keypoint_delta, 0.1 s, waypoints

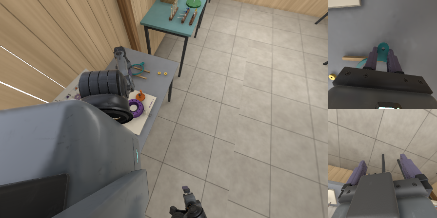R 126 735 -234, 0 100 0, 17 0 -98, 94. L -317 806 669, 6 98 -17, -83 14 54, 28. Base. Head 80 68. Camera 856, 0 93 37, 100 0 0

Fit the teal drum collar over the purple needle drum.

R500499500 L500460479525496489475504515 B500500500 E500500
